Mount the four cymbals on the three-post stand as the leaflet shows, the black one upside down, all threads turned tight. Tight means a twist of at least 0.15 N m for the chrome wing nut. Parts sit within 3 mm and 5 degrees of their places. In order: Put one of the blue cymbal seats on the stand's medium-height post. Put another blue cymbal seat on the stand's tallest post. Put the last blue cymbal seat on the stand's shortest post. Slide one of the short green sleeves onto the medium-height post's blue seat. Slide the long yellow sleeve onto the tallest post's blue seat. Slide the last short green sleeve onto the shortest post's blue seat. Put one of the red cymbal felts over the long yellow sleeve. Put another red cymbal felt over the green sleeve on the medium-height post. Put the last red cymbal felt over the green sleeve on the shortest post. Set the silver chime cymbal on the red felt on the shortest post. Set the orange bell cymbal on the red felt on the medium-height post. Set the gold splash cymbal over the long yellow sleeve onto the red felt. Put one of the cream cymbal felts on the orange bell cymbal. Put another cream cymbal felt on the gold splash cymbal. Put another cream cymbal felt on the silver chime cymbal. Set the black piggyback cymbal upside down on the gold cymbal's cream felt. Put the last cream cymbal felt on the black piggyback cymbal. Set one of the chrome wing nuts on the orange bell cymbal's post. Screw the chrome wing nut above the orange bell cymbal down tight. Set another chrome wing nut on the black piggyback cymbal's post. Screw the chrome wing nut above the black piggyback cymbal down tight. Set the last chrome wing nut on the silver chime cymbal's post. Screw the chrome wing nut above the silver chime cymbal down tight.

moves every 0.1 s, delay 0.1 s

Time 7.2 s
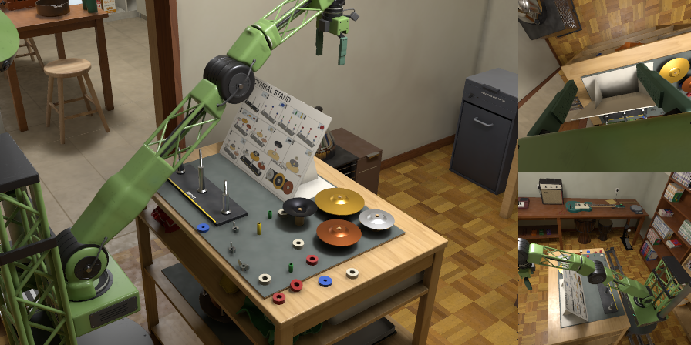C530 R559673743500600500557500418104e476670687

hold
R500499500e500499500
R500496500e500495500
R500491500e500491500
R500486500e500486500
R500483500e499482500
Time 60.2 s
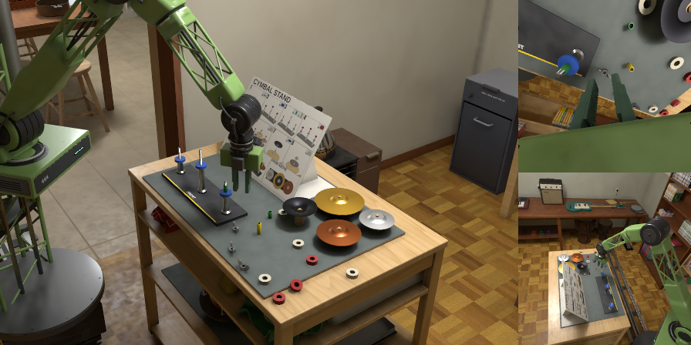C530 R491736619499600500596501473024e416590649

R526535477
R518525483
R511516489
R506507495
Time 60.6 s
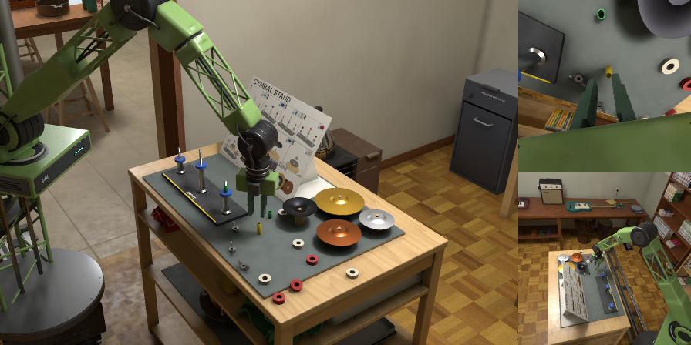C530 R499747611499600500596501474024e424600643

R502503498
hold
hold
hold
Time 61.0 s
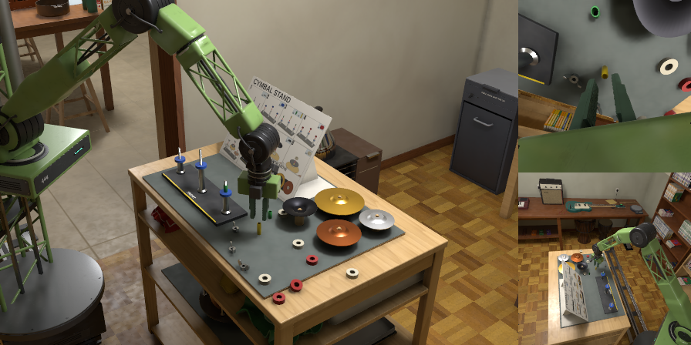C530 R500748611500600500596500473024e426602642

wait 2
R501509500
R501518500
R500523500
R499521501
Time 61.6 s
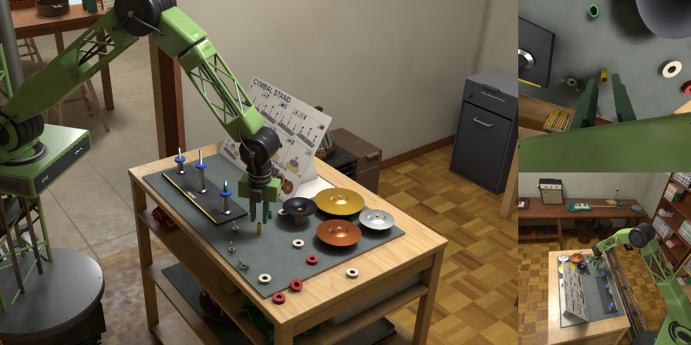C530 R500753611500600500596500473024e428606641

R500520500
R500516500
R500509500
R500504500
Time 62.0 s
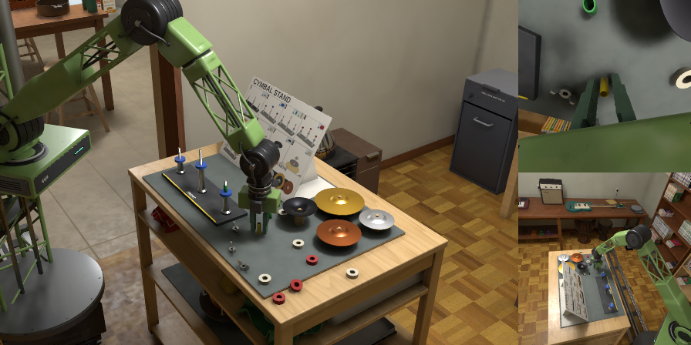C530 R500761611500600500596500473024e431610640

hold
R500500500500500500483
hold
hold
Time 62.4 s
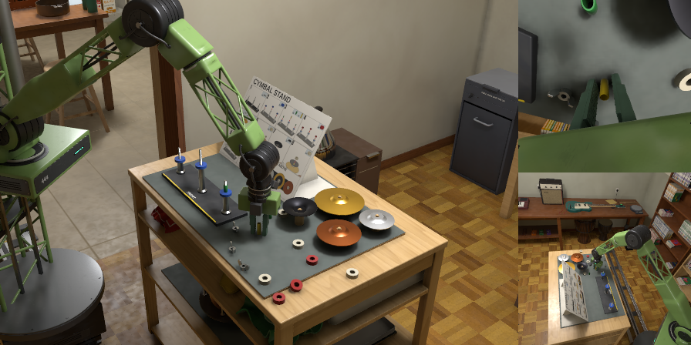C530 R500761611500600500596500473018e431610640

hold
hold
hold
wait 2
R499490501
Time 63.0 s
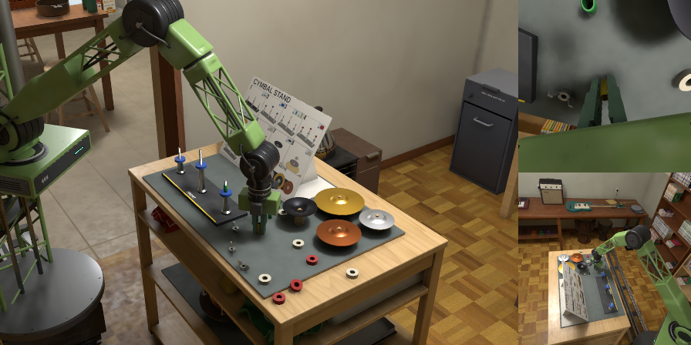C530 R500761611500600500596500473011e431610640

R497479503
R490467511
R483460520
R476455528
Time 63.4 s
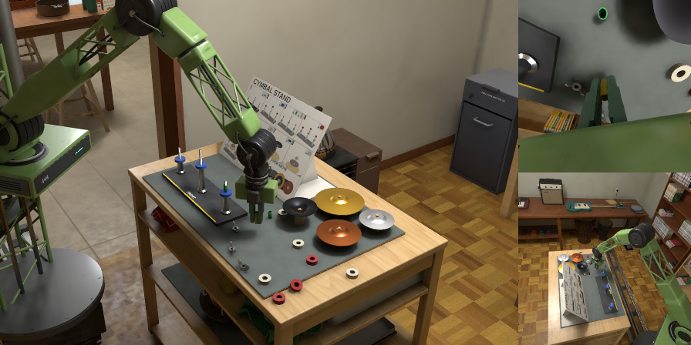C530 R496748615500600500596500473011e424599645

R473456532
R472457534
R471459534
R468466538
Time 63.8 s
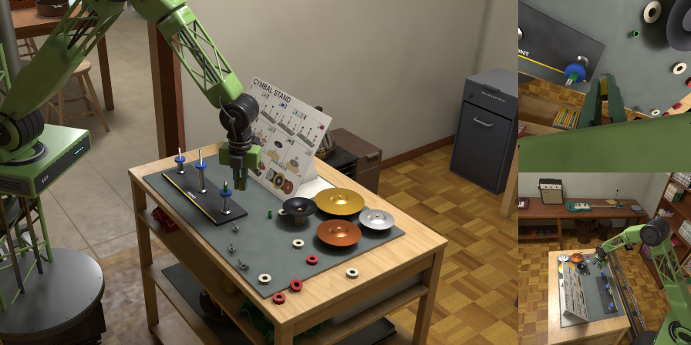C530 R483729630500600500596500473011e409581657

R465473542
R463478544
R462482544
R463487543
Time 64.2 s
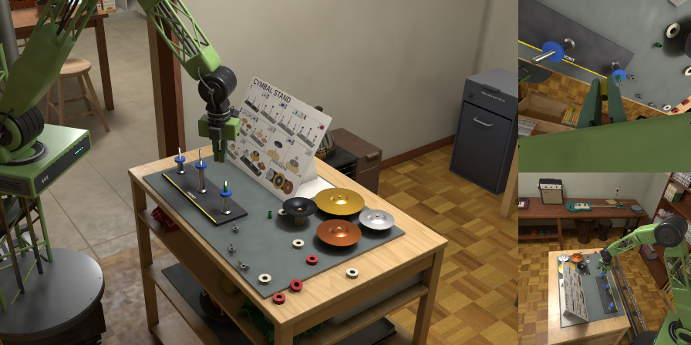C530 R467719649500600499596499473011e394568669

R466490539
R475495530
R485500519
R493502509
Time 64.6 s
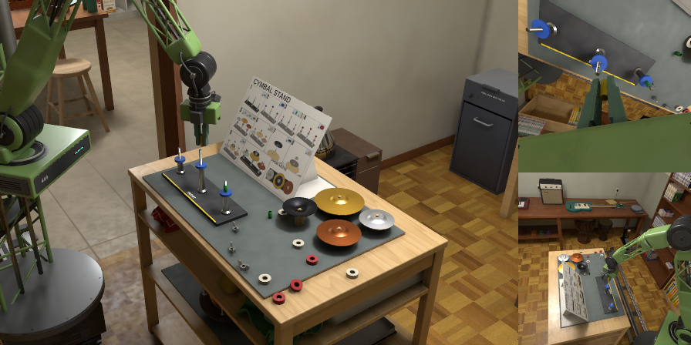C530 R455716662500600500596500473011e386562677

R497501503
hold
hold
hold
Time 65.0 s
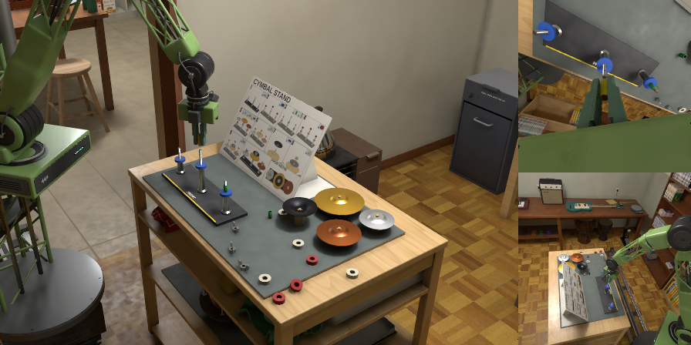C530 R455717663500600500596500473011e386562677

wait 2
R500505500
R500510500
R500511500
R500508500
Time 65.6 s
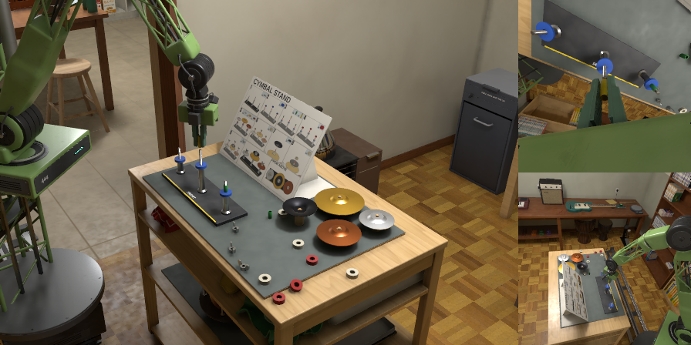C530 R455720663500600500596500473011e388563677

R500505500
hold
hold
hold
